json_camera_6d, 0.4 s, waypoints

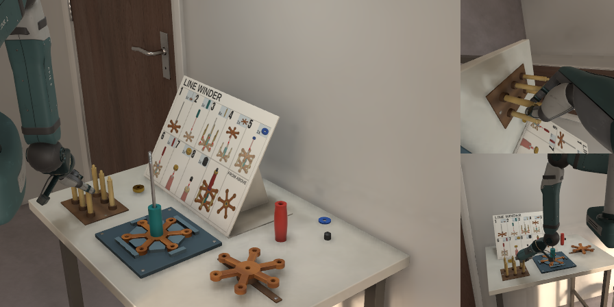R -350 81 1580, 55 48 68, -63 -29 72, 3, tips 15 30 125, 16 53 126, 6 44 74. Camera 1538, -3 -92 -40
{"arm": {"position": [-0.350, 0.081, 1.580], "rotation": [-0.547, 0.825, -0.140, -0.627, -0.294, 0.722], "gripper": 0.003, "thumb": [0.015, 0.030, 0.125], "index": [0.016, 0.053, 0.126], "middle": [0.006, 0.044, 0.074]}}

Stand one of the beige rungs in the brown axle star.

{"arm": {"position": [-0.351, 0.073, 1.577], "rotation": [-0.547, 0.825, -0.140, -0.627, -0.294, 0.721], "gripper": 0.000, "thumb": [0.016, 0.043, 0.121], "index": [0.017, 0.046, 0.122], "middle": [0.006, 0.044, 0.069]}}
